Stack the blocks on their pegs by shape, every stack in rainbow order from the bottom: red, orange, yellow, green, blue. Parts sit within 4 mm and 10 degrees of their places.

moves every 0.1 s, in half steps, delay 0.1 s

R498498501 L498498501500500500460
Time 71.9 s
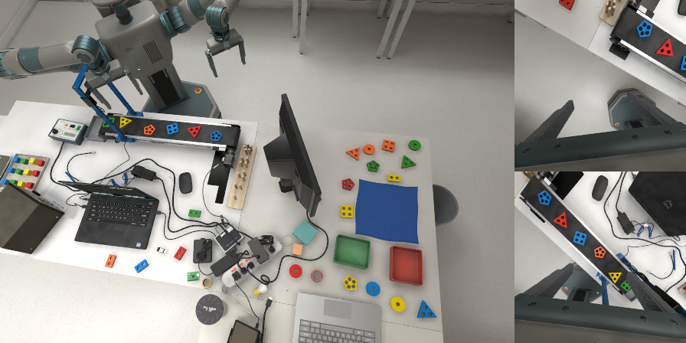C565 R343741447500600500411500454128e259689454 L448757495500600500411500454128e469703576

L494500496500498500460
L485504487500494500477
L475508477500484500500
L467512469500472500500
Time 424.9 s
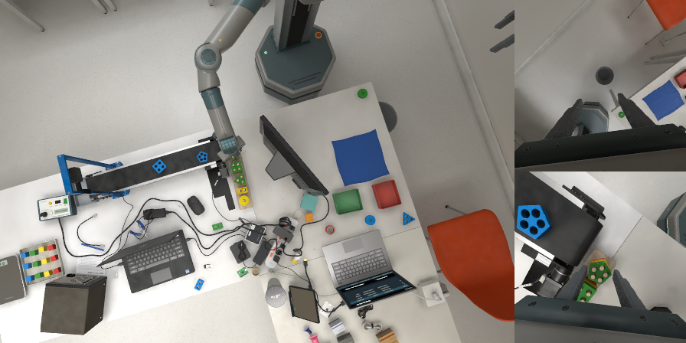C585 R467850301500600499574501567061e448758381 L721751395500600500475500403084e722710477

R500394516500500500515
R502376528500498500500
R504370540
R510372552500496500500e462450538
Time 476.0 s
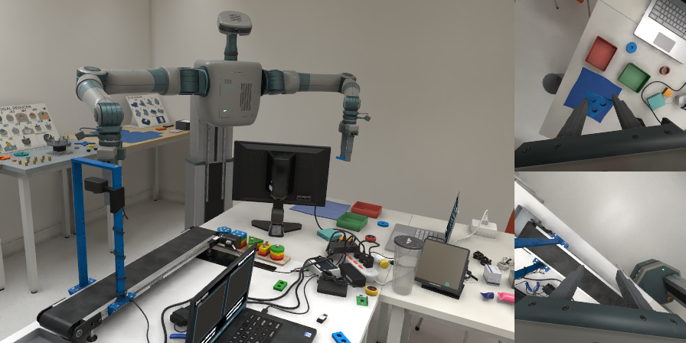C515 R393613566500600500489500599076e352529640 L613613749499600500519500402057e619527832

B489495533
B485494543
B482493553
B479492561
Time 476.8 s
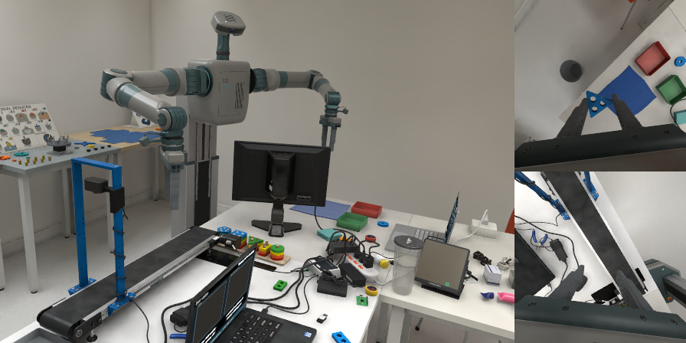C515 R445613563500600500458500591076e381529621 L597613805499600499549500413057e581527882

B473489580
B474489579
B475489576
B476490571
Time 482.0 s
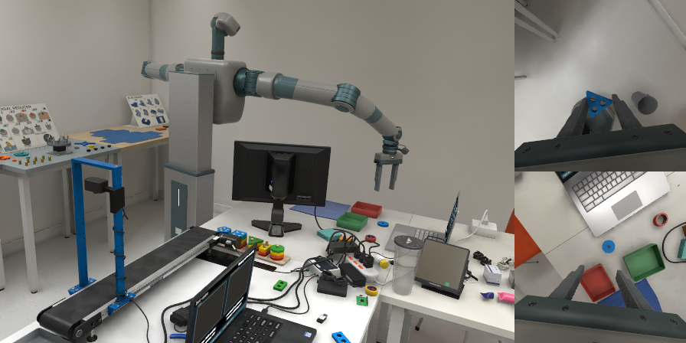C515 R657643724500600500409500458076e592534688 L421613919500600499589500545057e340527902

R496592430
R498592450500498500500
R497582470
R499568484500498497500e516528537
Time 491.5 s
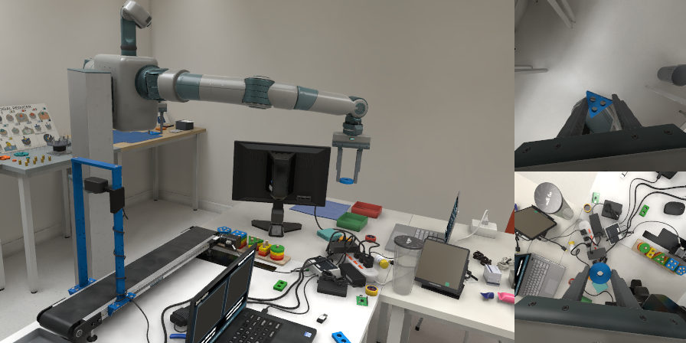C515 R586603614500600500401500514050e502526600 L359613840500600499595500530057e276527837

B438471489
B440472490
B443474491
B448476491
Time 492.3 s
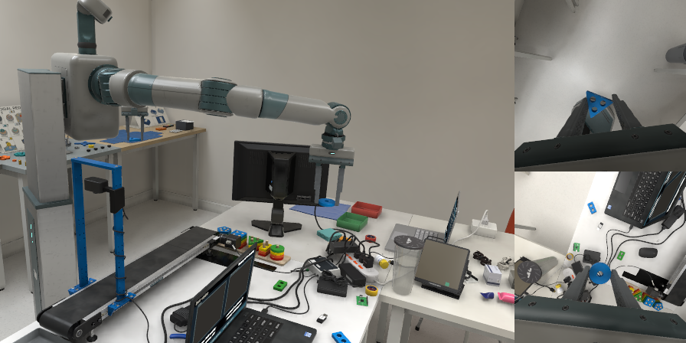C515 R559603553500600500402500519050e475526545 L345613792500600499597500525057e263527794

B478490496
B486493497
B493497499
B499495499
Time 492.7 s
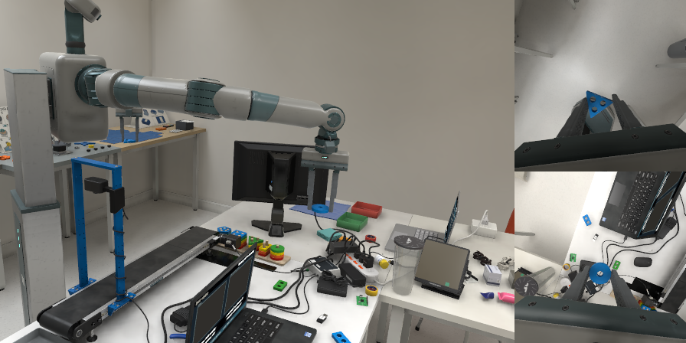C515 R553603540500600500402500521050e469526533 L342613782500600499597500523057e260527785

B501486498
B502474497
B502462495
B503451493
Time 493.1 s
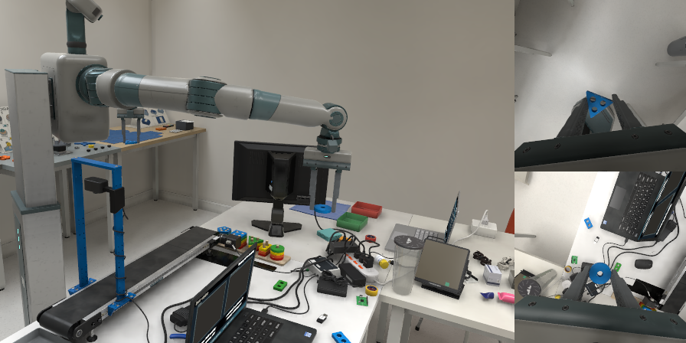C515 R555602537501600499402501521050e471526528 L346614779500600498597500523057e264527781

B503443491
B503439491
B503438491
B503439491
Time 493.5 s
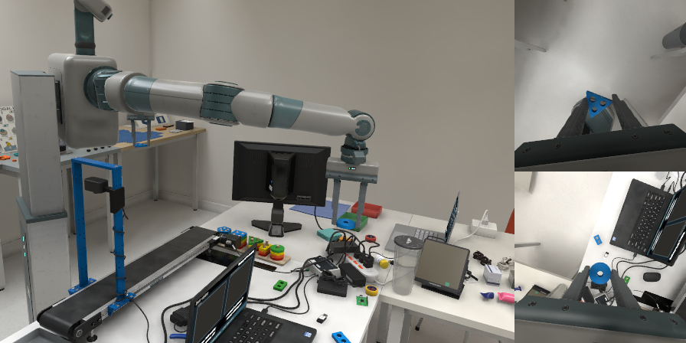C515 R568603511500600500403500524050e484526506 L366613759500600499598500520057e282527765

B503442492
B503448493
B502457493
B501468494
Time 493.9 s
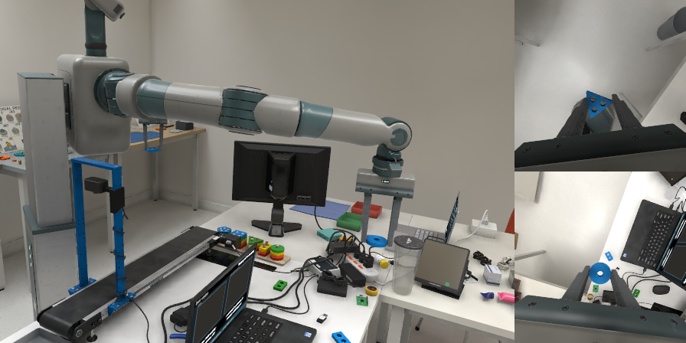C515 R582604486500600500403500526050e497526483 L385613739500600499598501518057e301527746

B501480497
hold
hold
hold
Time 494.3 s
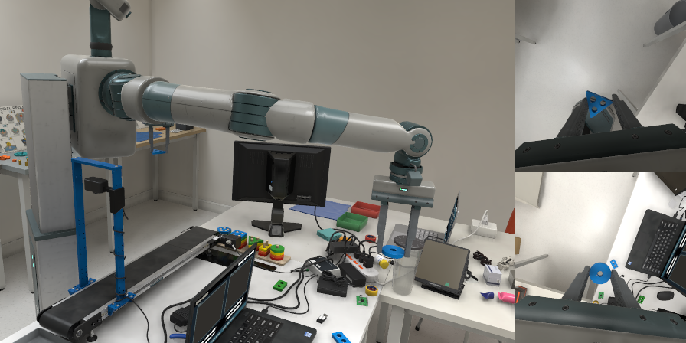C515 R587604476500600501404500527050e501526474 L392613731500600499599501517057e309527739

hold
hold
hold
hold
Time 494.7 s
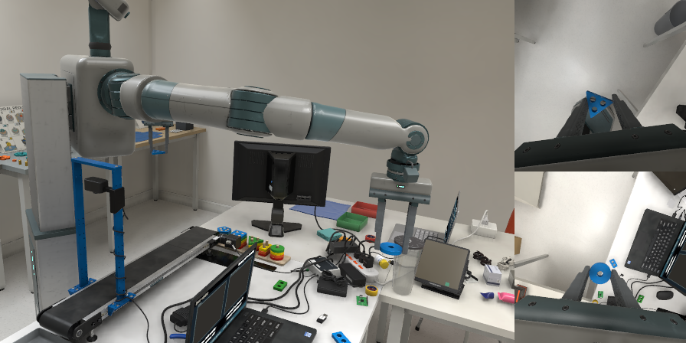C515 R586603477500600500404500527050e501526475 L391613732500600499599500517057e309527740

hold
hold
L508502488
L522504468
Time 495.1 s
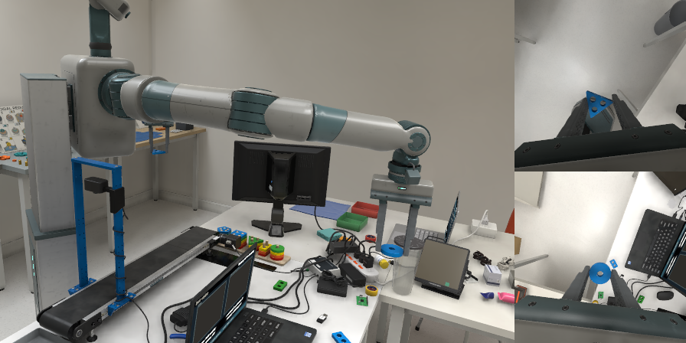C515 R586603477500600500404500527050e501526474 L392613731500600499599500517057e309527740

L542508439
L557514417500498500500
L566518401e619482532
L572518392499498499500
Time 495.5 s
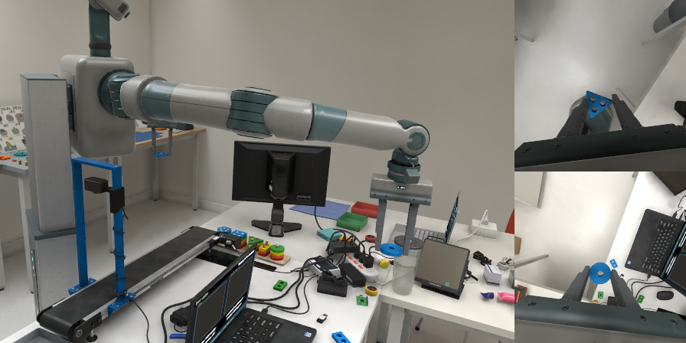C515 R586603477500600500404500527050e501526475 L398614723499600499598501518057e318525743

L575516390499496499500
L579516391
L581514393499496499500e664496504
L583514396499496499500
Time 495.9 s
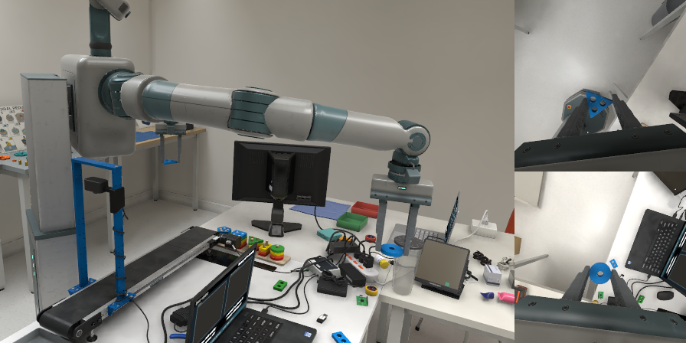C515 R586603477500600500404500527050e501526474 L412618705499600500598501520057e344524748

L585512397499494499500
L586510399
L586510399499496499500e653514462
L587510400e649514452
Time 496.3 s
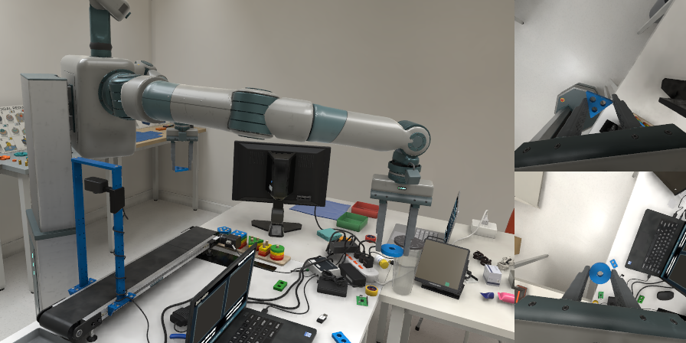C515 R586603477500600500404500527050e501526474 L428620687499600500597501523057e373524746

L589510402500498497500e644512443
L590506403e636514437
L590510403500502497500e629514427
L592508405e620514424
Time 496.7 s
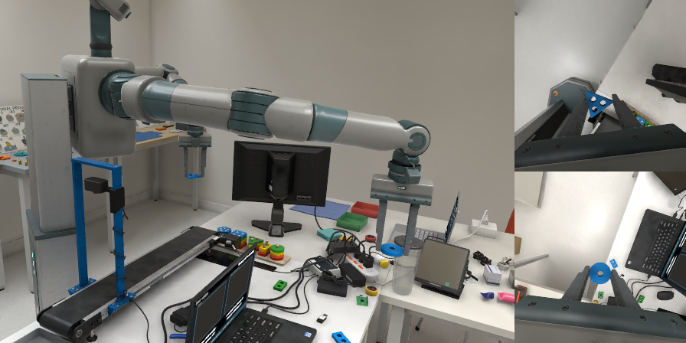C515 R586603477500600500404500527050e501526474 L444622669500600500597500524057e399527736

L592510405500506497500e615514415
L593508406500506497500
L596510406500508497500
L597512410499510499500
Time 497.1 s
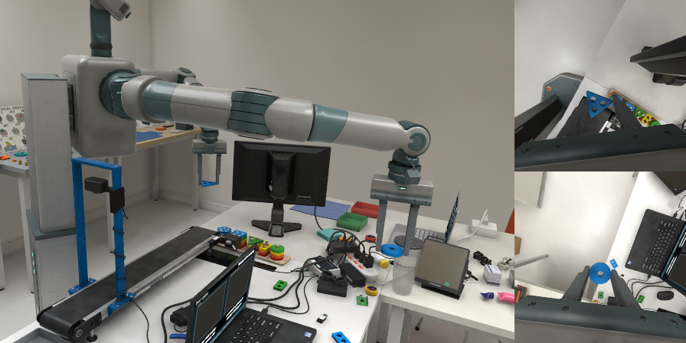C515 R586603477500600500404500527050e501526474 L461624653500600500598500521057e420529722

L598518412499510499500
L601522415499512496500
L604526421499512496500
L606532429499512496500
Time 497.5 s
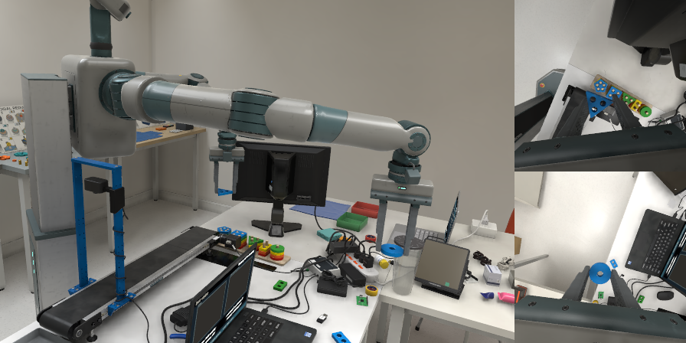C515 R586603477500600500404500527050e501526474 L479627637500600500599500515057e436534706

L609542441500512497500
L608554452500512497500
L605570469500510497500
L593584482500510494500
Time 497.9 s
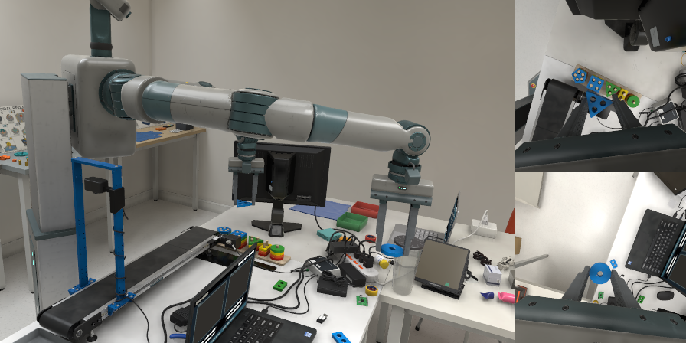C515 R586603477500600500404500527050e500526474 L498634625500600500600500508057e446541688

L564596498500508494500
L532600508
L504592516
L487574515500502497500
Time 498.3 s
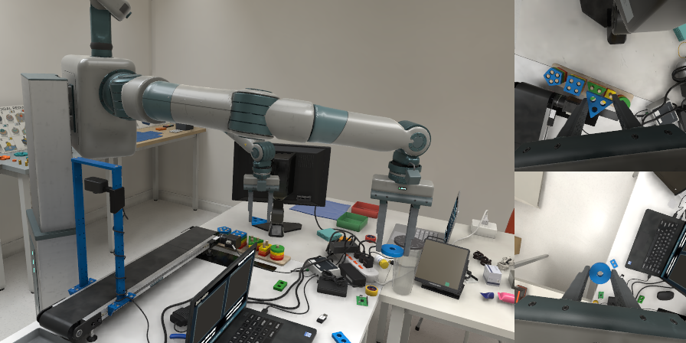C515 R586603477500600500404500527050e500526474 L511650623500600499600500503057e449553676

L484552512
L488534508
L496518504
hold
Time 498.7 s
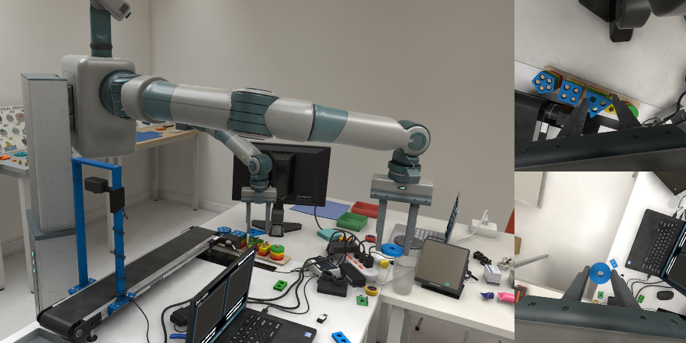C515 R586603477500600500404500527050e500526474 L510661625502600499600498503057e447560675

hold
hold
hold
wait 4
L494498500
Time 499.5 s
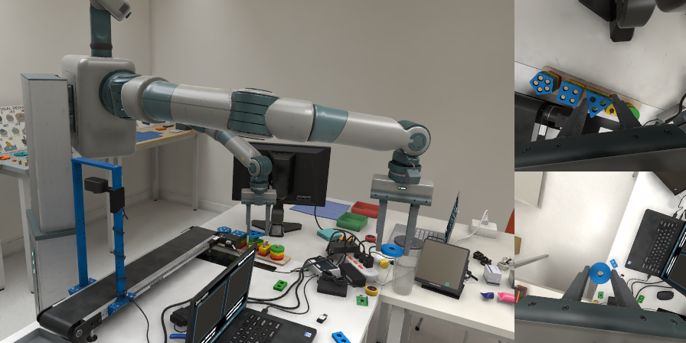C515 R586603477500600500404500527050e500526474 L510663625502600500600498503057e447560675

L490498501501498501500
L490500501
L493504501
L494510500
L496512501
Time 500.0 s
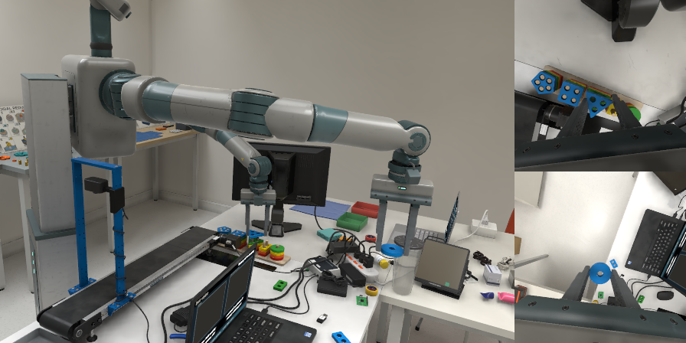C515 R586603477500600500404500527050e500526474 L509663625501600500600499503057e447561675

L499512501501500499500
L499512501
L497510500
L497506500
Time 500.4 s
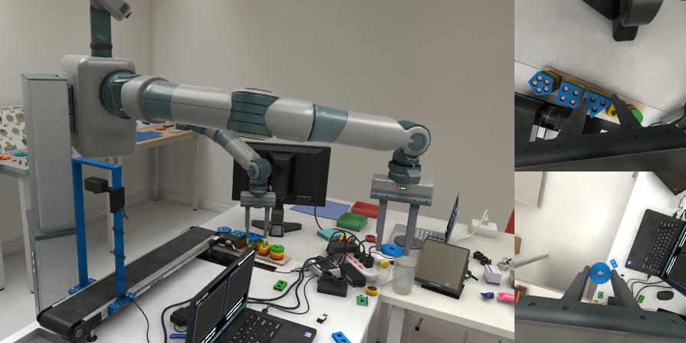C515 R586603477500600500404500527050e500526474 L509666625501600501600499503057e447562674

L497502500
hold
L496498501500500500510
L496498501500500500508
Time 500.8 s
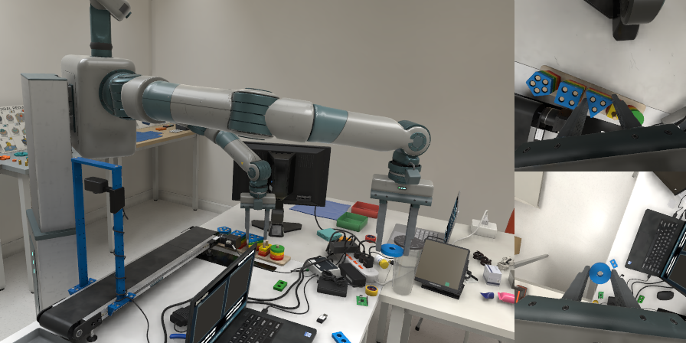C515 R586603477500600500404500527050e500526474 L509667625501600501600499504057e447563673

hold
hold
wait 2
R489502515 L497480500
R480510535500502500500 L496460501
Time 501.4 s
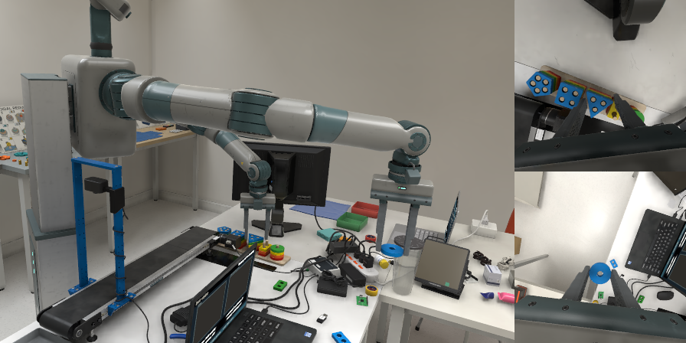C515 R586603477500600500404500527050e500526474 L509667625501600501600499503065e447563673

R469520561500506500500 L486436505e505456526
R460528586500510500500 L467426511e500446544
R453534603500514500500 L437440523499500501500e489452565
R449538613503516500500 L412464532
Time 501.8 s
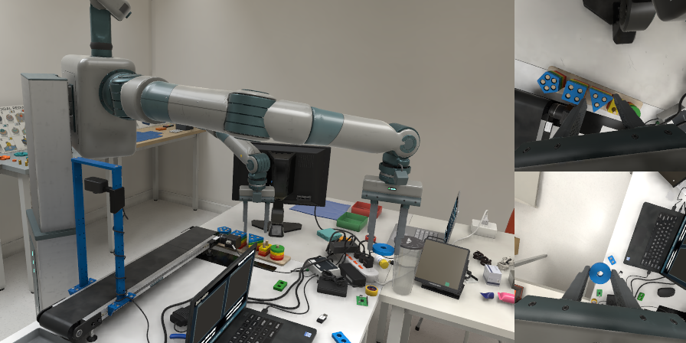C515 R582607486500600500405500530050e498527471 L507658626501600501600499503065e447556678

R446538615503518500500 L394486538
R447538617503518500500 L388494538
R449540615501520501500 L398496534
R449540615501520501500 L415498529500500503500
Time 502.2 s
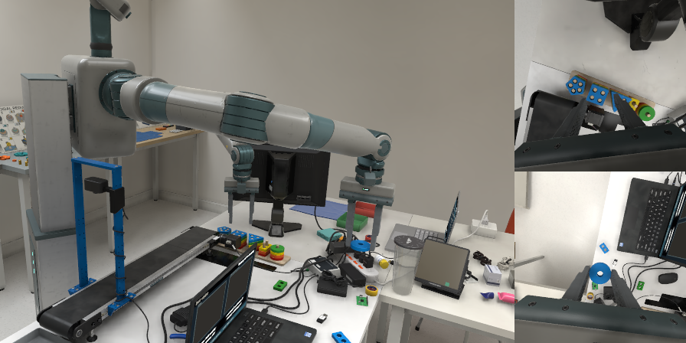C515 R574614505501600500408501540050e497528470 L491654632502600500600498503065e442551693

R449542615501520501500e527502529 L440498520
R450542614503520500500e531502537 L460498515
R449540615503522500500 L477498508
R447540614503522500500
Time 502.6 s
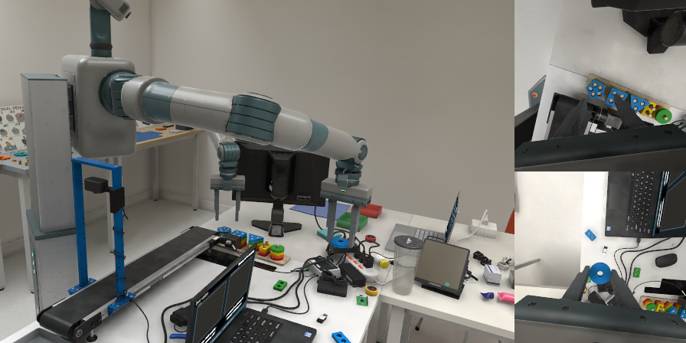C515 R565622525500600500414500551050e501529474 L479653635501600500600499503065e437550701

R447540614501522501500
R449540615501522501500
R449540615500522500500e543510567
R449540615501522499500
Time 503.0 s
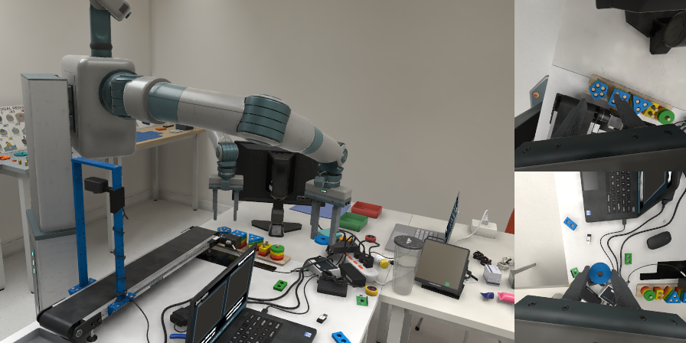C515 R556629545500600500422499562050e507531483 L478653636500600500600500503065e436550701

R447540614501520499500
R447540614501520501500
R447540614501520501500
R449540615500520500500e537522593
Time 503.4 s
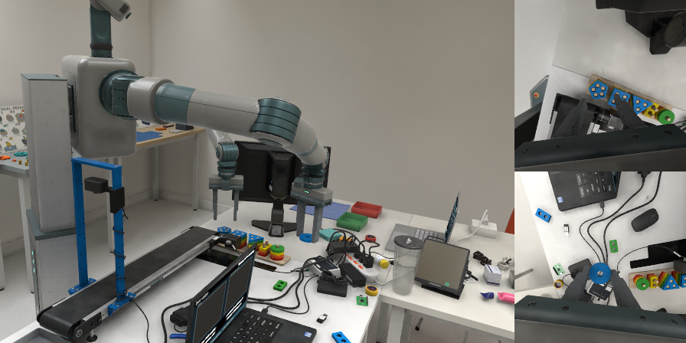C515 R548637565500600500430500572050e514534495 L478653636500600500600500503065e437550701

R449540615501520499500e534524599
R449540615501520499500
R447542614501518499500
R450544611501516499500
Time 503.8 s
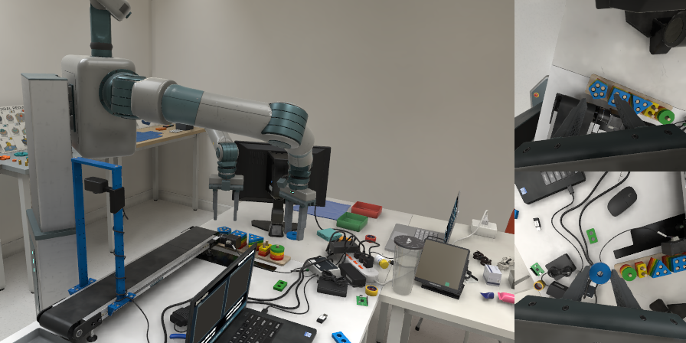C515 R539645585500600500440499580050e520538512 L478653636500600500600500503065e437550701

R453546603500514500500
R458548593501512501500
R467550571e503538574
R478552544501502499500e499534555
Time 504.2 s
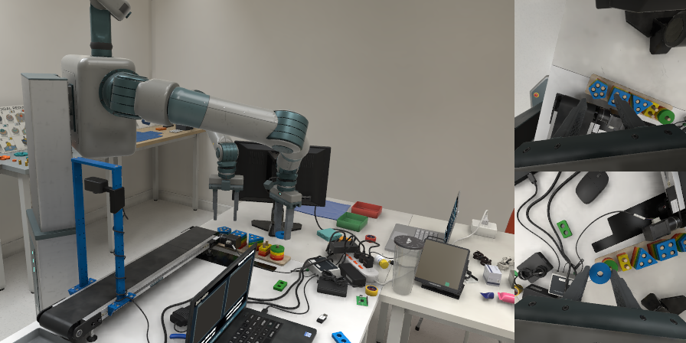C515 R531653604499600500447499585050e522545529 L478653636500600500600500503065e437550701

R489542521
R494530508
R497516503
hold
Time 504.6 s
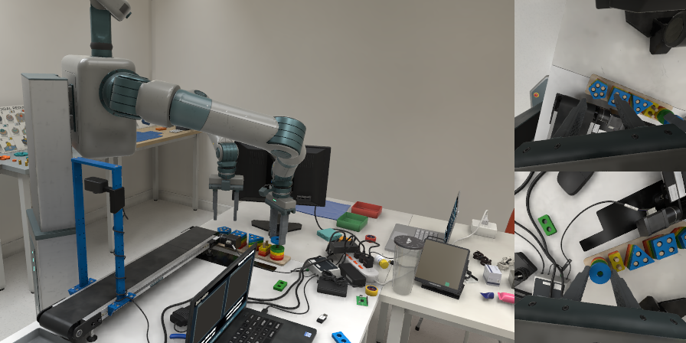C515 R528661609500600501448499585050e522550536 L478653636500600500600500503065e437550701

hold
hold
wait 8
R496496498
hold
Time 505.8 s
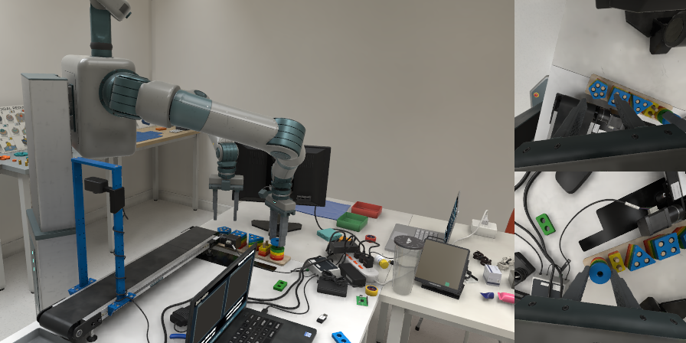C515 R528662609500600501448499585050e522550536 L478653636500600500600500503065e437550701

hold
hold
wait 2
R499500499501500501500
R499504499
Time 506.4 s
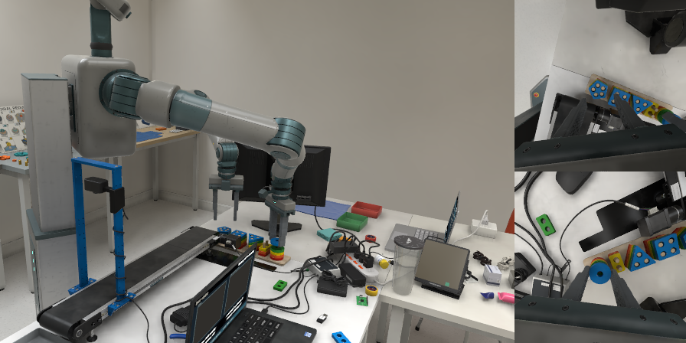C515 R528662609500600501448499585050e522550536 L478653636500600500600500503065e437550701

R499508499
R497510500
R499510501
R499512501
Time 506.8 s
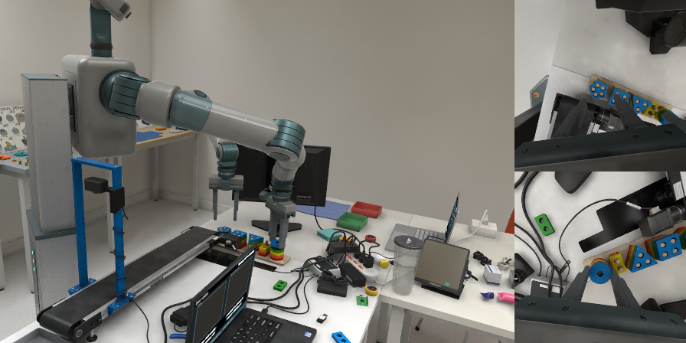C515 R528664609499600502448498585050e522551536 L478653636500600500600500503065e437550701

R499512501
R497510500
hold
hold
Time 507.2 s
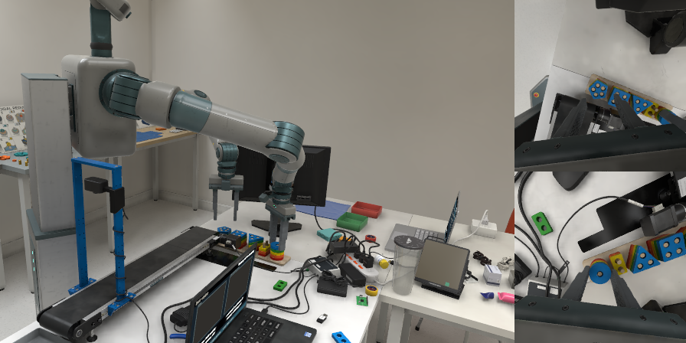C515 R528666609499600502448498585050e521553537 L478653636500600500600500503065e437550701

hold
R497498500500500500510
R497498500500500500508
hold
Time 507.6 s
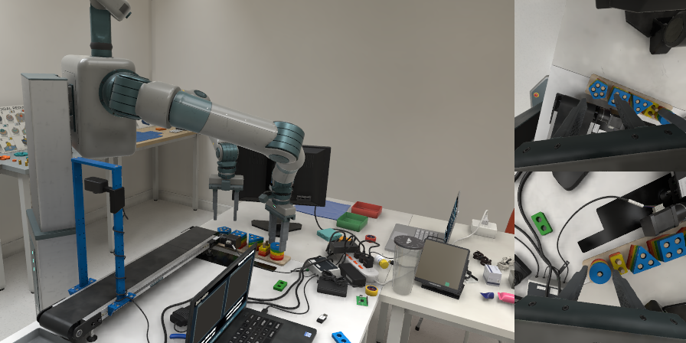C515 R528666609499600502448498585060e521553537 L478653636500600500600500503065e437550701

hold
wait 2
R497480500
R497462497500504500500
R499440484500514500500
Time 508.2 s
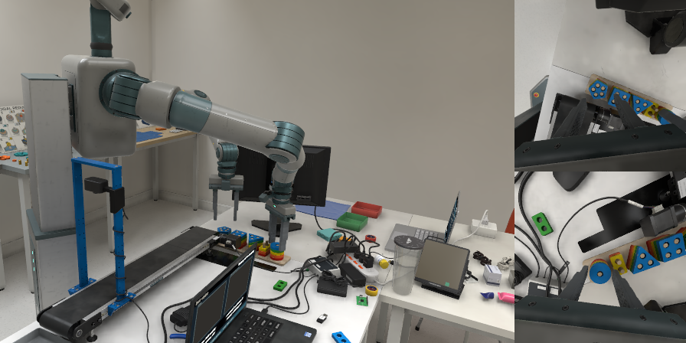C515 R528665609499600502448498585058e521553536 L478653636500600500600500503065e437550701

R498432469499526499500
R499444443499536499500
R499464425499542499520e494474429
R501484412499544501500e490480425
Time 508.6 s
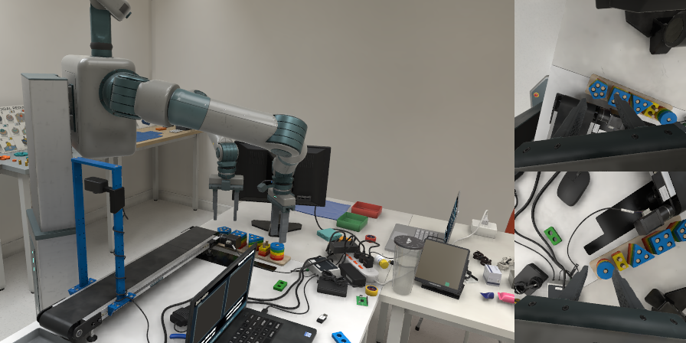C515 R529655602500600502462498593058e522547529 L478653636500600500600500503065e437550701

R499492411499544501500
R499496414499544501500
R498496415499544499500
R498498415499544499500
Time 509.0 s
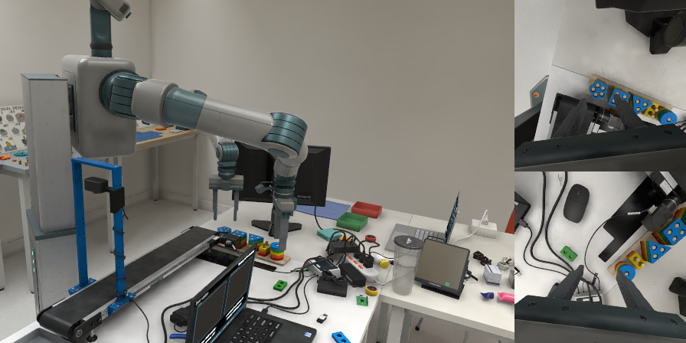C515 R529654587500600501489499599078e520544515 L478653636500600500600500503065e437550701

R499498414497544500500
R499504414499544501500
R501512415499544501500
R500532426499542501500
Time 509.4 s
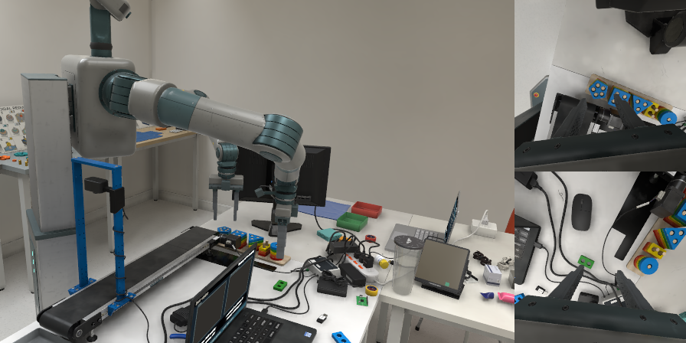C515 R530654572500600501516499599078e515544501 L478653636500600500600500503065e437550701

R498548442500538500500e485516475
R497560465500528500500
R498558480499520499500
R496546493
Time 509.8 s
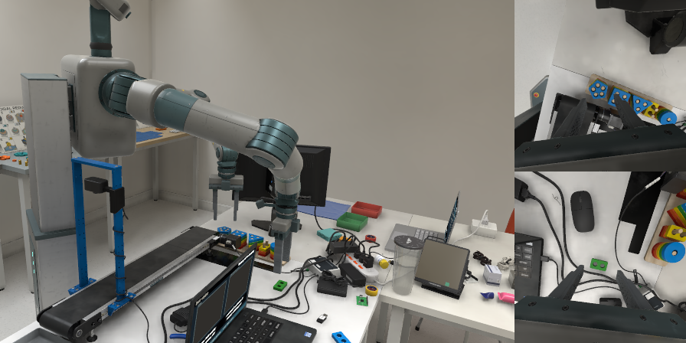C515 R530663562500600501536500593078e512546495 L478653636500600500600500503065e437550701

R497532497499506499500
hold
hold
hold
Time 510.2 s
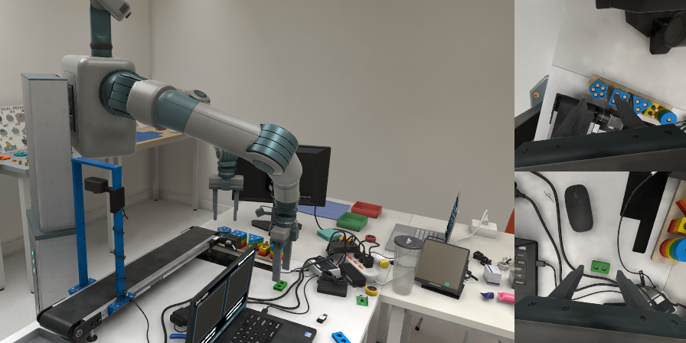C515 R530669561500600500540500592078e512549496 L478653636500600500600500503065e437550701

hold
R499512501500504500500
R499528501500508500500
R497544500500508500500
R497548500500506500500
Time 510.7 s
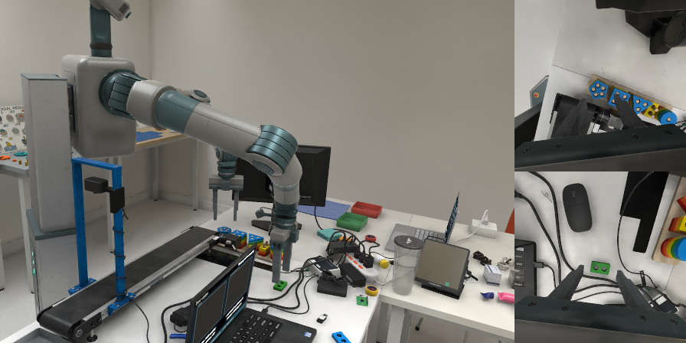C515 R530671562500600500542500591078e512551497 L478653636500600500600500503065e437550701

R497540500
R499528501
hold
hold
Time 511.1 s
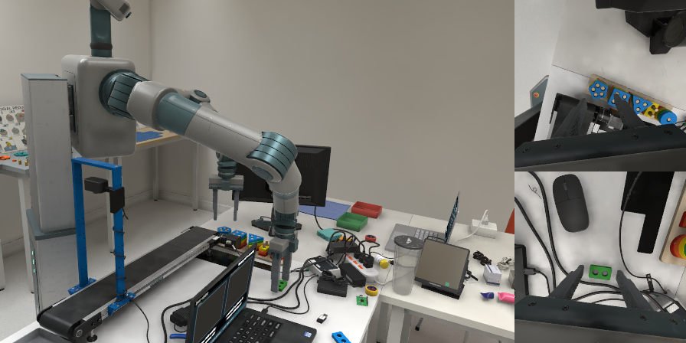C515 R530679562500600500544500590078e512555500 L478653636500600500600500503065e437550701

hold
R497498500500500500460
R497498500500500500460
R497498500500500500460
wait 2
